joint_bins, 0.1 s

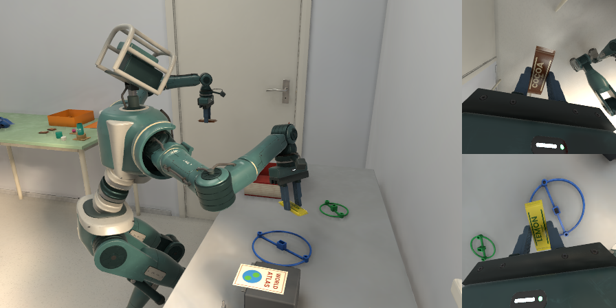R joints 124 92 -112 114 -100 107 -71, 342 -494 123, 1 -25 -97, -100 -1 -1, 32. L joints 123 56 -117 81 107 -93 -23, 501 388 171, 1 0 -100, -69 -72 0, 32. Torso joints 247. Base. Camera -269 -1187 611, 47 81 -34, 86 -50 -1

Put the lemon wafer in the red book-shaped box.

126 124 131 145 134 127 139 68 128 128 128 128 128 128 128 69 128 128 128 128
